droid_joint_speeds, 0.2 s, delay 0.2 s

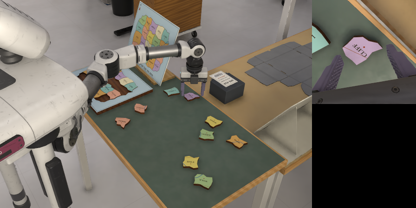R joints -27 97 94 63 82 89 -76, 887 -55 31, 0 0 -100, 64 -77 0, 75. Torso joints 575. Base. Camera -172 -760 973, 59 51 -62, 65 -76 -1

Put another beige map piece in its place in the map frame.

[0.00, -0.03, 0.02, 0.01, 0.02, -0.03, -0.01, 0.32, 0.000, 0.000, 0.000, 0.00]
